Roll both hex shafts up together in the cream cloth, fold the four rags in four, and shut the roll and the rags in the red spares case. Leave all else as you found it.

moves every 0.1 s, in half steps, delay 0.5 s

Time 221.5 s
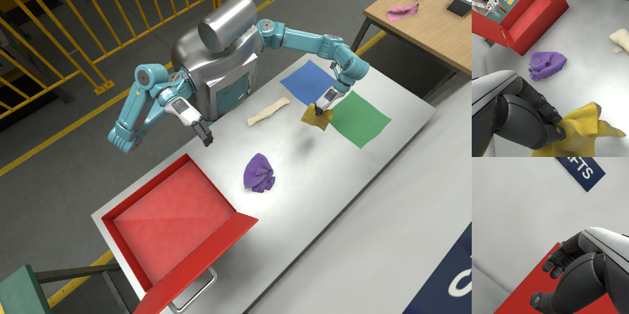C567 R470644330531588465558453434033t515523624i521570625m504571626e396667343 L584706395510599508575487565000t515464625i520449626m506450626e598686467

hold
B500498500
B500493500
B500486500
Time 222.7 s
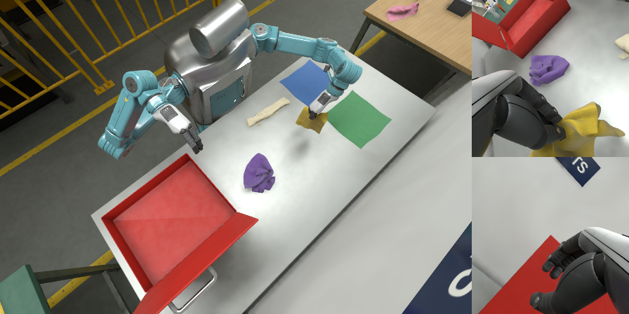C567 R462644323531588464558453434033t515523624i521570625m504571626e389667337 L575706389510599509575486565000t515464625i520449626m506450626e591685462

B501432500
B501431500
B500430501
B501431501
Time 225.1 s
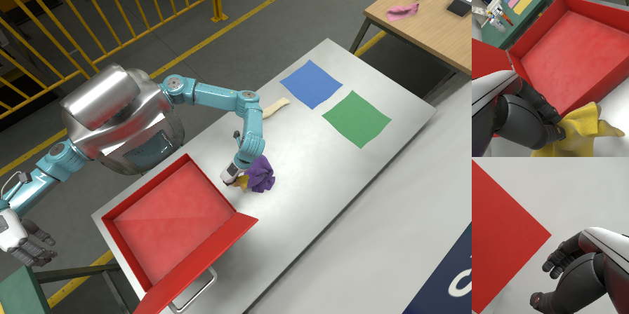C567 R376644251531588465559453434033t515523624i521570625m504571626e302667264 L489706318511599509575486565000t515464625i520449626m506450626e503685390

hold
hold
hold
hold
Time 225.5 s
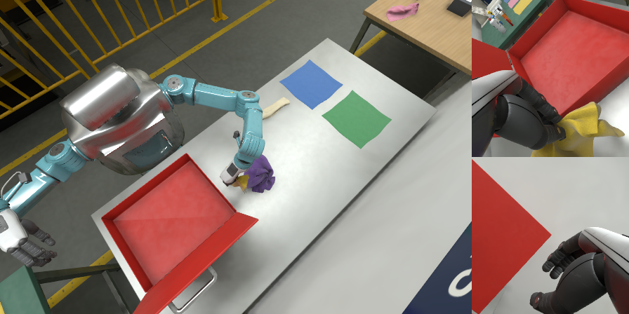C567 R376644251531588465559453434033t515523624i521570625m504571626e302667264 L489706318510599509575486565000t515464625i520449626m506450626e503685390

hold
hold
hold
hold
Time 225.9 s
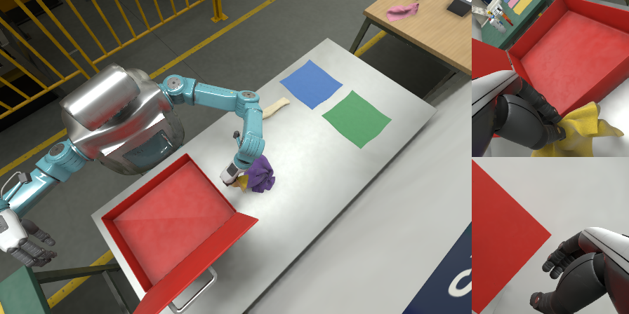C567 R376644251531588465559453434033t515523624i521570625m504571626e302667264 L489706318510599509575486565000t515464625i520449626m506450626e503685390

hold
hold
hold
hold
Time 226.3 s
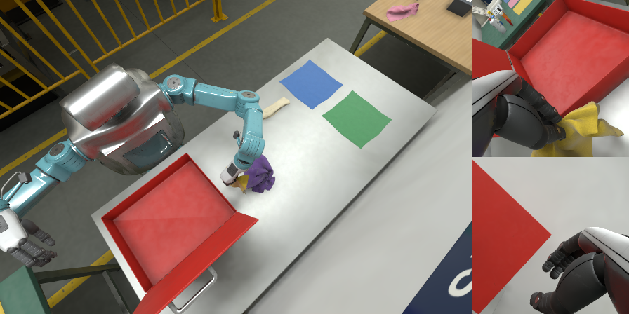C567 R376644251531588465559453434033t515523624i521570625m504571626e302667264 L489706318510599509575486565000t515464625i520449626m506450626e503685390

L495506495500500498500
L487514491502500498500
L480520486503500496500
L477524483503500495500
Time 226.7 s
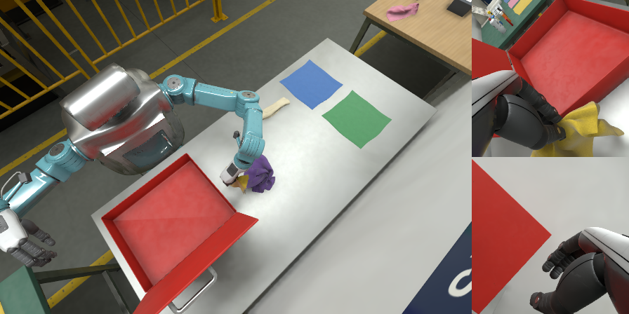C567 R376644251531588465559453434033t515523624i521570625m504571626e302667264 L489706318510599509575486565000t515464625i520449626m506450626e503685390

L475526481503500495500
L475526481505500495500
L473522480505500495500
L472518478505500493500
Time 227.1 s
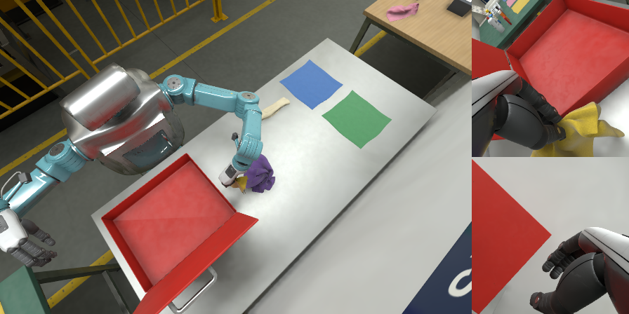C567 R376644251531588465559453434033t515523624i521570625m504571626e302667264 L488708317511599510575485565000t515464625i520449626m506450626e503686389

L472516476505500493500
L472514474505500493500
L470514476505500493500
L470514476505500493500
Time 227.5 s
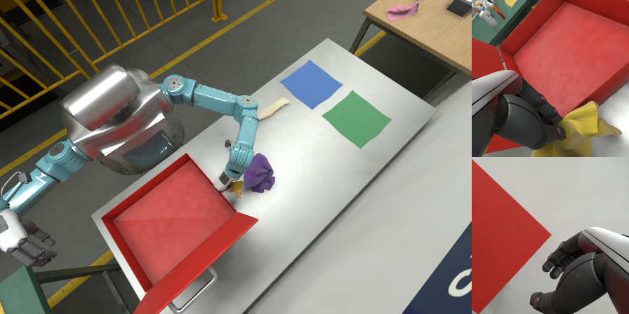C567 R376644251531588465559453434033t515523624i521570625m504571626e302667264 L483713313515598513574480564000t515464625i520449626m506450626e502687385

L472516476505500493500
L472518476505500493500
L472518476505500493500
L472518476505500493500
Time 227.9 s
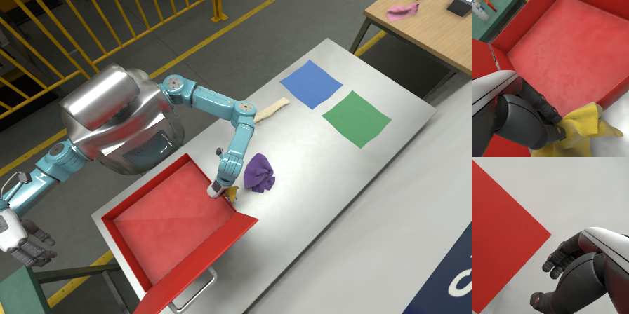C567 R376644251531588465559453434033t515523624i521570625m504571626e302667264 L477716308520596518573473563000t515464625i520449626m506450626e500688378

L472518476505500493500
L472520476505500493500
L474520477505500495500
L474522479505500495500
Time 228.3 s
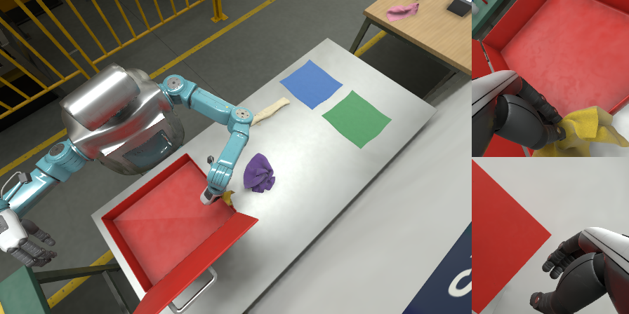C567 R376644251531588465559453434033t515523624i521570625m504571626e302667264 L471720303525594522571467562000t515464625i520449626m506450626e496688371

L476524479503500495500
L478524479503500495500e480498476
L481520484503500495500
L488512489
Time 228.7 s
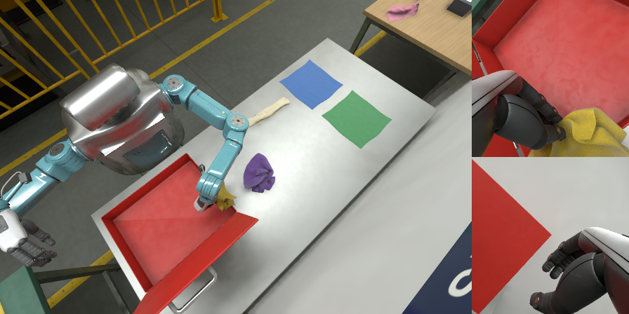C567 R376644251531588465559453434033t515523624i521570625m504571626e302667264 L466724298530592526569460560000t515464625i520449626m506450626e492688363

L495506495
L498502500
hold
hold
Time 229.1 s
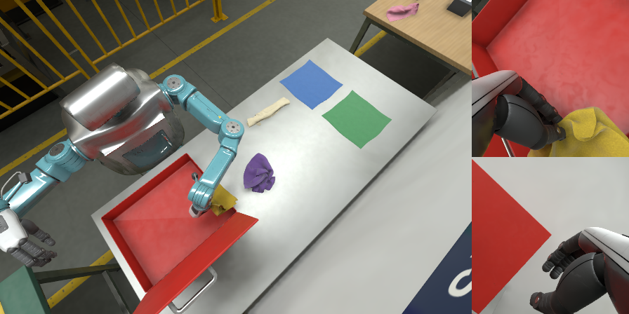C567 R376644251531588465559453434033t515523624i521570625m504571626e302667264 L461728294533590529568456559000t515464625i520449626m506450626e487689358

hold
L500500500502500500500
hold
hold
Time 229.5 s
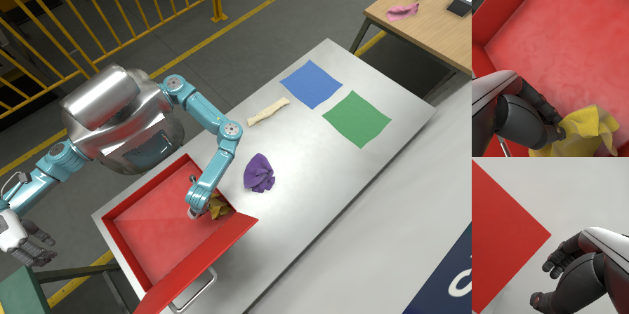C567 R376644251531588465559453434033t515523624i521570625m504571626e301667264 L460730293534589529567455559000t515464625i520449626m506450626e486689356

hold
hold
hold
hold
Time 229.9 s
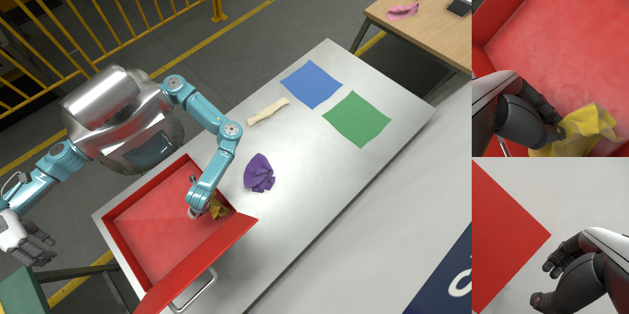C567 R376644251531588465559453434033t515523624i521570625m504571626e301667264 L460730293534589530567455559000t515464625i520449626m506450626e486689356

L493504495500500498500
L488510489503500496500
L481516482503500496500
L478520479503502496500
L476522479503500495500
L475522481505500495500
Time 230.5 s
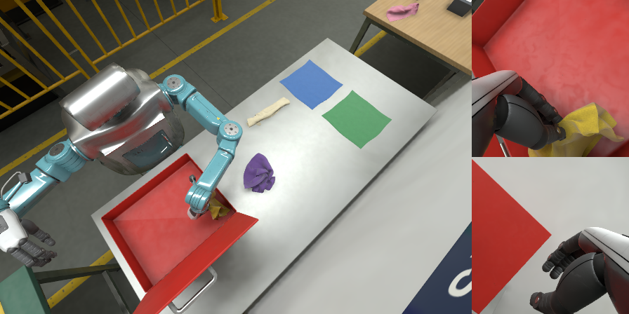C567 R376644251531588465559453434033t515523624i521570625m504571626e301667264 L460730293534589530567455559000t515464625i520449626m506450626e486689356

L475524481505500495500
L477526481503500495500
L479526482503500495500
L479526482503500495500
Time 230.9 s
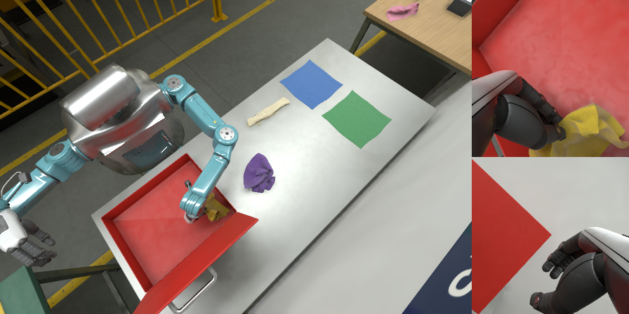C567 R376644251531588465559453434033t515523624i521570625m504571626e301667264 L456733289537588531566452557000t515464625i520449626m506450626e482689352

L477526481503500496500e468496477
L477526481503500495500e468488477
L477524481503500495500e464492477
L478524479505500495500
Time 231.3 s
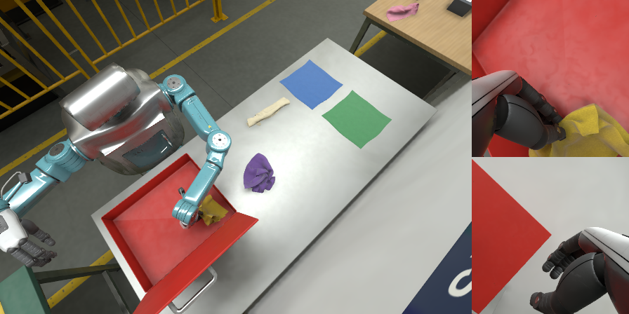C567 R376644251531588465559453434033t515523624i521570625m504571626e302667264 L451738285540585535564447556000t515464625i520449626m506450626e475690346

L478522479505500495500
L477522481503500495500
L481518484503502496500
L488512489
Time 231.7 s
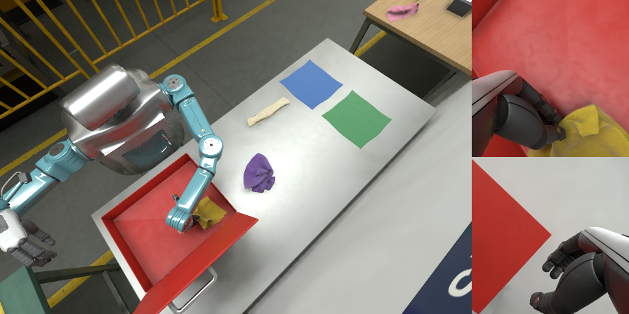C567 R376644251531588465559453434033t515523624i521570625m504571626e301667264 L446744281543582537562443554000t515464625i520449626m506450626e468690341

L493506495500500498500
hold
hold
hold
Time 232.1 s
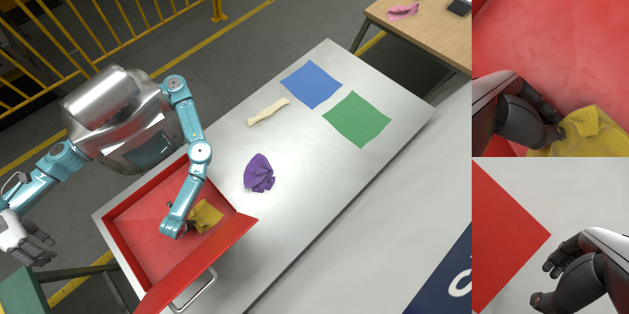C567 R376644251531588465559453434033t515523624i521570625m504571626e302667264 L442748277546579540560439552000t515464625i520449626m506450626e458690336

Lt504471488i499518492m499509495
Lt502486494i500504497m499498498
Lt501504499i501489500m499486500
Lt500511500i500483500m500487499
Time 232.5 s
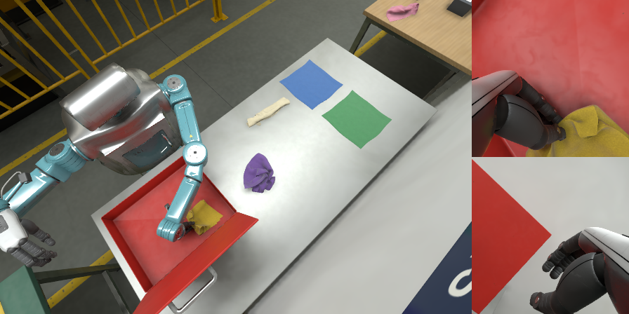C567 R376644251531588465559453434033t515523624i521570625m504571626e302667264 L441749276547579540559438552000t515464625i520449626m506450626e454691335

Lt500514501i500483500m500485500
Lt500509501i500491500m500492500
Lt500503500
hold
L496502497m500497501
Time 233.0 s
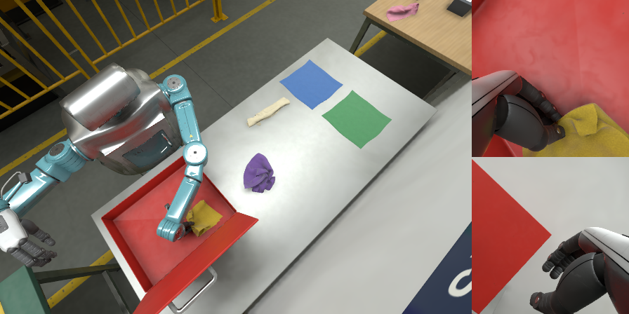C567 R376644251531588465559453434033t515523624i521570625m504571626e301667264 L441749276547579540559438552006t515464623i521444625m504441625e454691335

L496500497m500496501
L495498497
L496498497m500496501
L495496495500500502500m500496501
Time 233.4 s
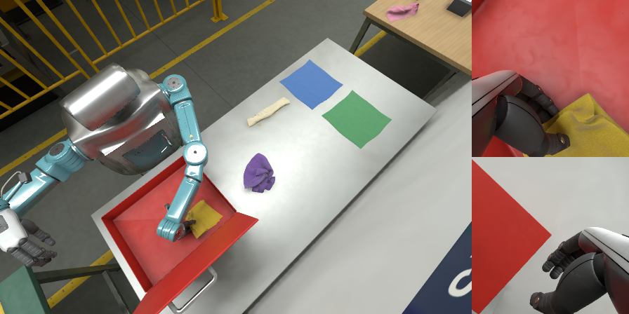C567 R376644251531588465559453434033t515523624i521570625m504571626e302667264 L441749276547579540559438552027t515475625i521431625m504434624e454691335

L493492495m500497501
L491486492497500504500m500500501
L490482490495500505500m500502500
L491484492495500505500
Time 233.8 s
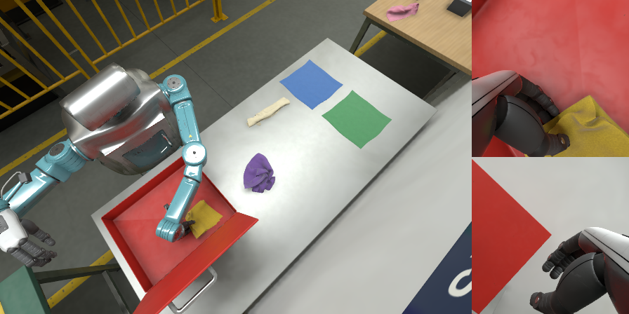C567 R376644251531588465559453434033t515523624i521570625m504571626e301667264 L440749276547579540560439552028t515475624i521431625m504432625e453691335

L495492495497500504500
Lm500501499
hold
hold
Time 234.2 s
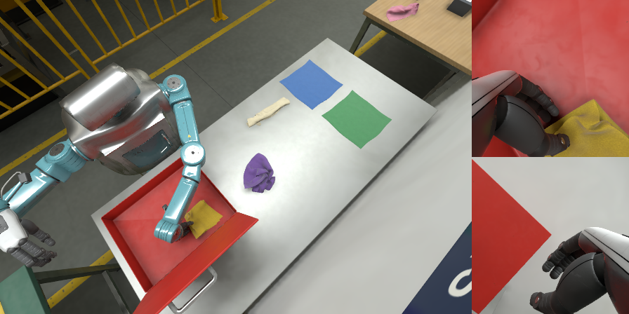C567 R376644251531588465559453434033t515523624i521570625m504571626e301667264 L438747274545580539561441553030t515475624i521431625m504429626e452690334

L494486499497500504500t500506500i500495500m500494500
L489472496495500507500t500511500i500489500m500489500
L487458495490500510500t500513500i500488500m500487500e527476507
L488452500487500512500e540468512
L494448509487500514500i500496500e553466519
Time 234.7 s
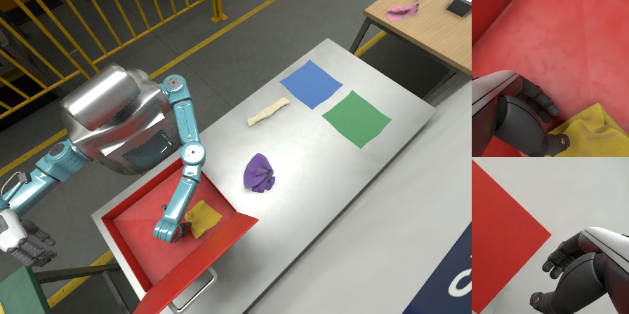C567 R376644251531588465559453434033t515523624i521570625m504571626e302667264 L437745273543582537562443554029t515475624i521431625m504432625e452689334

L497448516488500518500e560468528
L500446518488500518500
L502448521487500516500
L501460516489500512500
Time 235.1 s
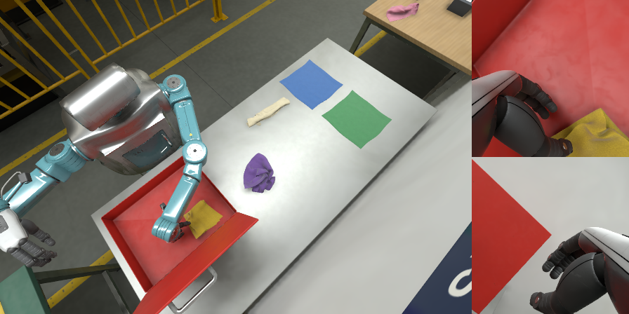C567 R376644251531588465559453434033t515523624i521570625m504571626e301667264 L435740272540585534565448556048t515484625i521422626m504422625e455686335

L502472511494500509500
L501486504
L500496502500500502500
hold
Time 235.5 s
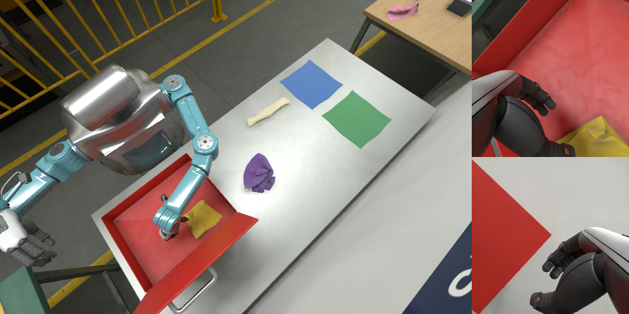C567 R376644251532588465559453434033t515523624i521570625m504571626e301667264 L434729275530592525570461560056t515489624i521418625m504417625e466680340

hold
hold
L502504498498490500500t500502500i500498500m500498500
L504506499496480501500
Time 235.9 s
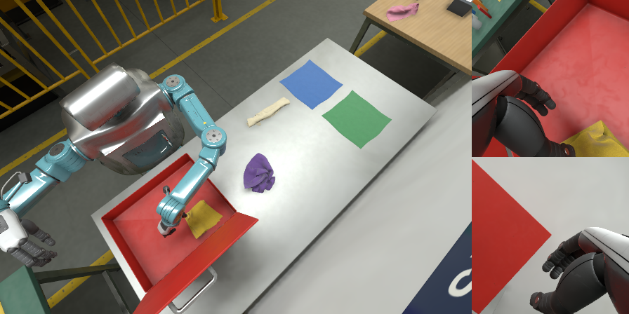C567 R376644251531588465559453434033t515523624i521570625m504571626e301667264 L434723277524595520572469562056t515489624i521418625m504417625e473679344

L508510500494472501500
L509510498492468500500
L509512498491464502500
L509512498491464502500e519496516
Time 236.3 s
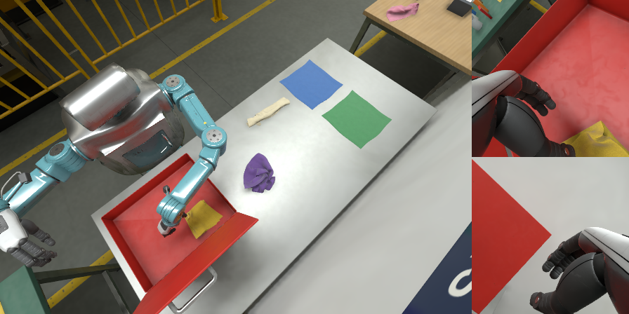C567 R376644251531588465559453434033t515523624i521570625m504571626e301667264 L434723277523595520572469563056t515489624i521418625m504417625e473679344

L509512498492464500500
L508510500492464500500
L508512500491464502500
L508512500491464502500
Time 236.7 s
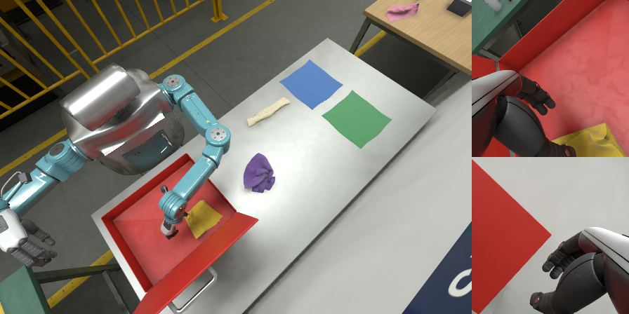C567 R376644251531588465559453434033t515523624i521570625m504571626e301667264 L435725277519596520557473578060t515490624i521416625m504416625e476680346

L509510498492464500500
L508510500492464500500
L508512500492464500500
L510512500491464502500
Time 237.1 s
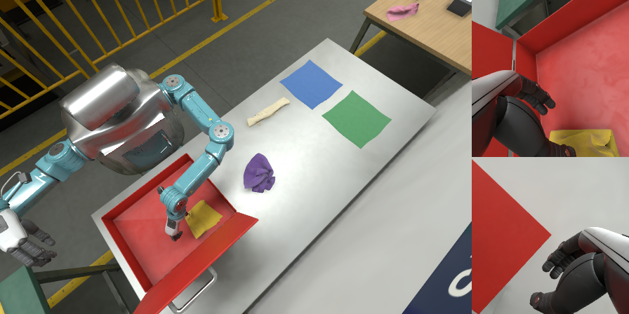C567 R376644251531588465559453434033t515523624i521570625m504571626e301667264 L437728276513598518534479592060t515490624i521416625m504416625e480679349

L508512500491464502500
L508512500492464500500e498500498
L509512498492464500500
L509512498492464500500
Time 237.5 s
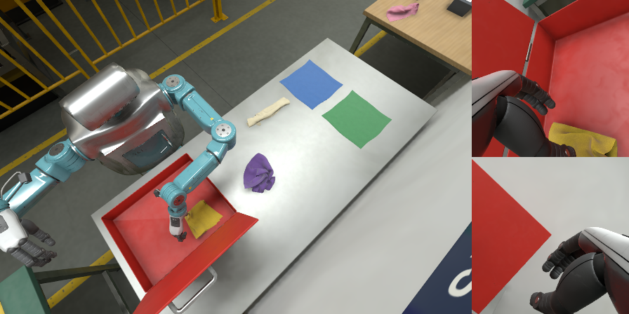C567 R376644251531588465559453434033t515523624i521570625m504571626e301667264 L438730276508599514509485598060t515490624i521416625m504416625e481680351

L508514500492462500500
L506512499492464500500
L506510499491464502500
L506510499491466502500
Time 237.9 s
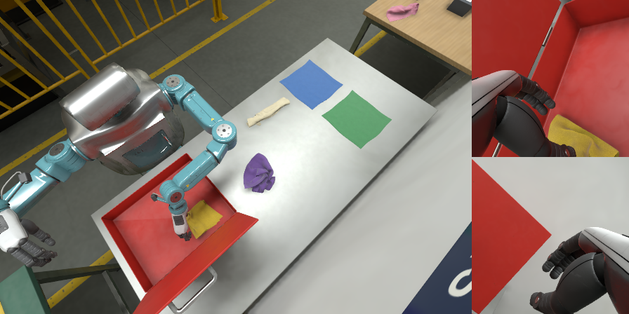C567 R376644251531588465559453434033t515523624i521570625m504571626e301667264 L440733276504599510483491598060t515490624i521416625m504416625e482682351

L506510501494472501500
L504510501496482499500
L502522500498490500500e495506495
L500538500e496512497
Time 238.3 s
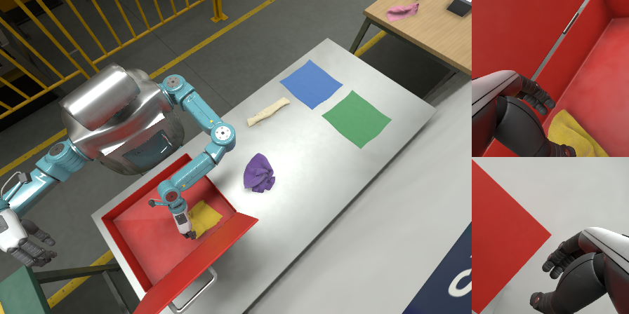C567 R376644251531588465559453434033t515523624i521570625m504571626e301667264 L442735275501600504457497590060t515490624i521416625m504416625e481684350

L500544500
L500544500
L500538500
L500532500
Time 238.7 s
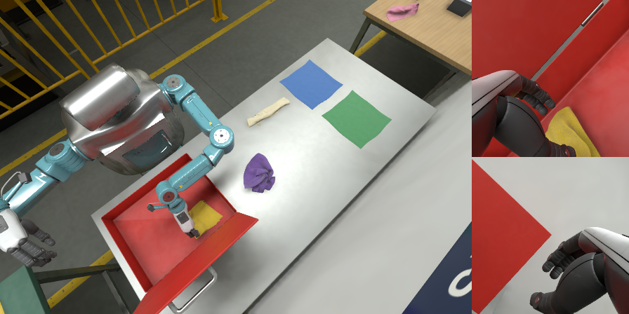C567 R376644251531588465559453434033t515523624i521570625m504571626e301667264 L443737275500600500442500581060t515490624i521416625m504416625e479686349

L500526500
L500520500
L500514500
L500510500
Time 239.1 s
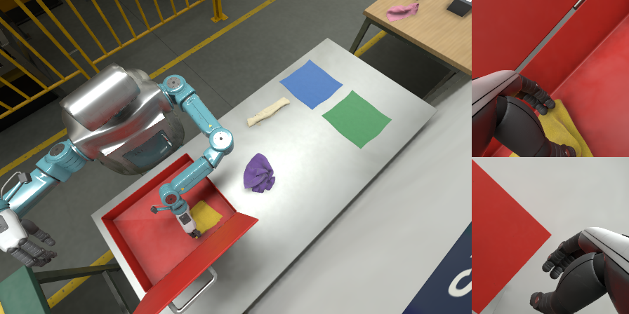C567 R376644251531588465559453434033t515523624i521570625m504571626e302667264 L443746275500600500441500581060t515490624i521416625m504416625e479690349

L500510500
Lm500500501
hold
hold
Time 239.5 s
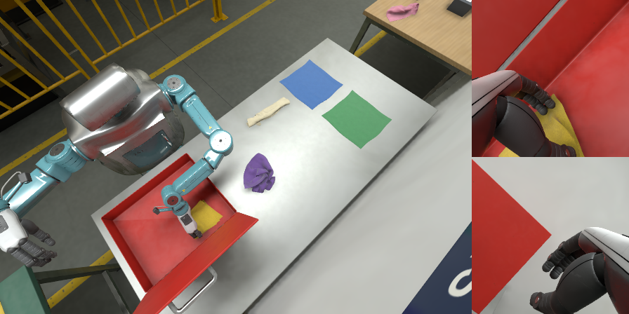C567 R376644251531588465559453434033t515523624i521570625m504571626e302667264 L443751275500600500441500581060t515491624i521416625m504416625e478693349

L500488502
L500464502
L502436502e510460502
L503420507e510450502
L503414515e513450507
L505418525
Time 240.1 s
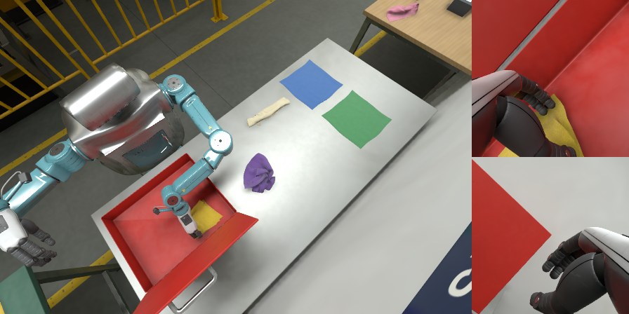C567 R376644251531588465559453434033t515523624i521570625m504571626e302667264 L443751275500600500441500581060t515491624i521416625m504416625e478693349

L510422534500498500500
L510424543500496500500
L513428545
L517434548502498500500
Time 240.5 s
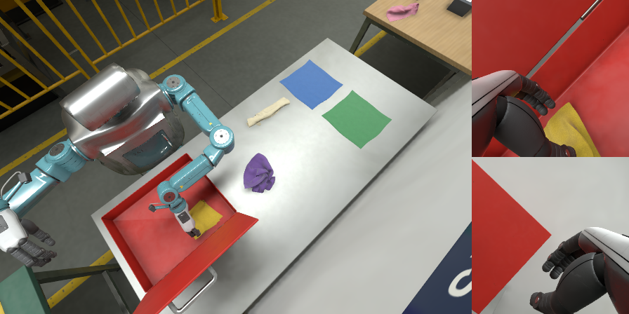C567 R376644251531588465559453434033t515523624i521570625m504571626e302667264 L443738276500600499441500581060t515491624i521416625m504416626e479687349

L524444552502498500500e528464536
L534454556
L545468560
L553478561
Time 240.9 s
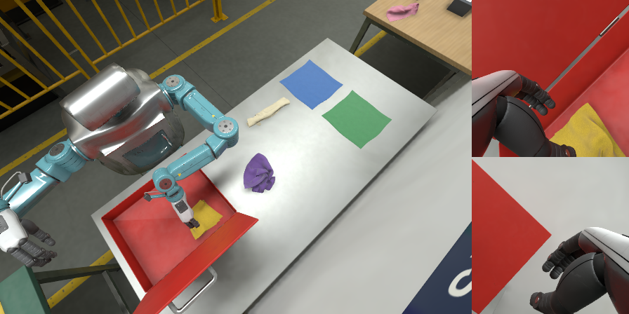C567 R376644251531588465559453434033t515523624i521570625m504571626e302667264 L445721284500600499440501580060t515491624i521416625m504416626e484678353

L557484564
L555486562
L544490547
L530492532e514490543
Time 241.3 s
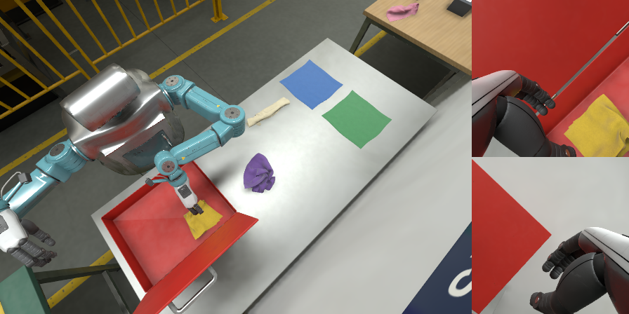C567 R376644251532588465559453434033t515523624i521570625m504571626e302667264 L451710295500600499439500579060t515491624i521416625m504416626e490671361

L515496515e506494522
Le501496506
hold
hold
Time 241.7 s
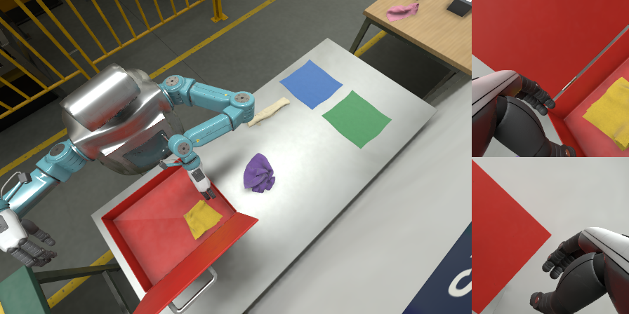C567 R376644251532588465559453434033t515523624i521570625m504571626e302667264 L462706308500600499439500579060t515491624i521416625m504416626e499671377

hold
R514518503t500494500i500506500m500506500
R529536506502500500500t500493500i500507500m500507500
R545554509502500502500
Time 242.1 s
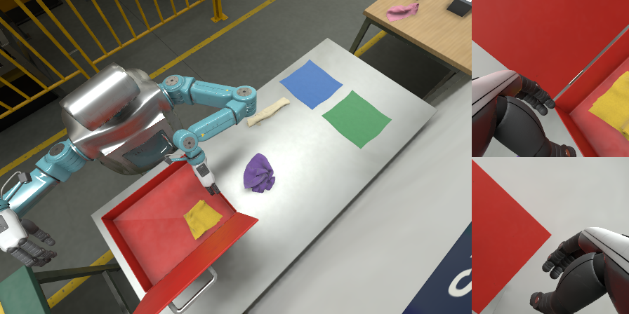C567 R376644251531588465559453434033t515523624i521570625m504571626e301667264 L465706311500600500439500579060t515491624i521416625m504416626e501671383

R555564511502500502500
R559570512502498502500
R559572512504498503500
R559572512
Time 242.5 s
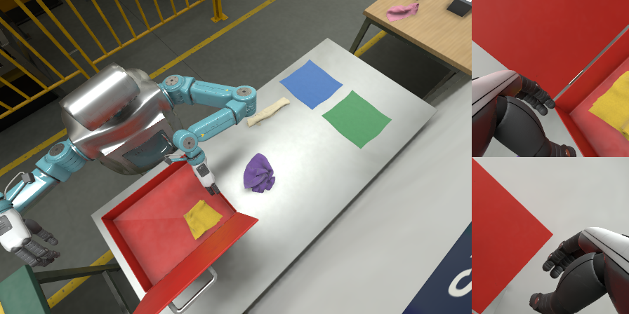C567 R378647252531588465559453434038t515520624i521574625m504574626e302668264 L465706311500600500439500579060t515491624i521416625m504416626e501670382

R559570512
R557570513502500502500
R557570513504500503500
R559572512504498503500e545524487
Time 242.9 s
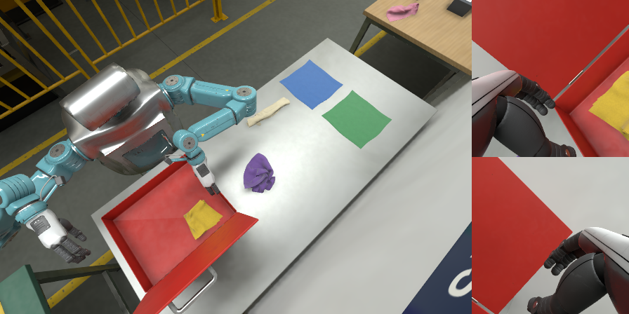C567 R389660254530589466560455434046t515516624i521577625m504578626e305671261 L465706311500600500439500579060t515491624i521416625m504416626e501670382

R559572512
R557570511502500500500
R557570511504500501500
R559570512
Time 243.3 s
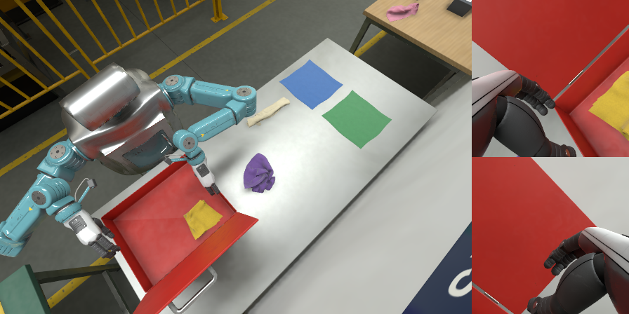C567 R401675256528590468561457433046t515516624i521577625m504578626e314676258 L465706311500600500439500579060t515491624i521416625m504416626e501670382

R559570512502498502500
R558570514502498502500
R555568511502500502500e548532503
R543554509502500502500
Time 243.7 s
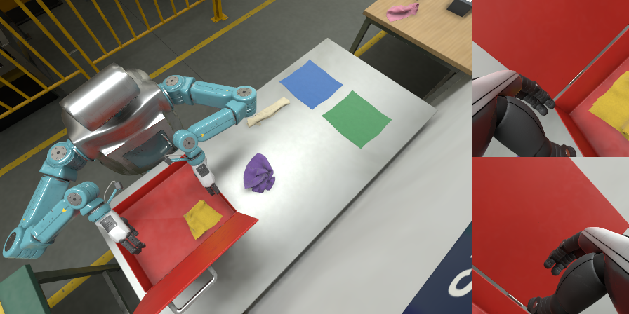C567 R413690259527591470561459432046t515516624i521577625m504578626e324682255 L465706311500600500439500579060t515491624i521416625m504416626e501671382

R529536506
R513518505
hold
R500500500
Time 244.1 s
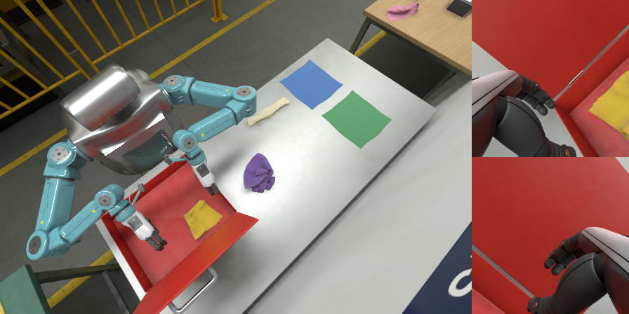C567 R427707262526592472563462432046t515516624i521577625m504578626e339692255 L465706311500600500439500579060t515491624i521416625m504416626e501671382

hold
hold
B500503500
B499510500
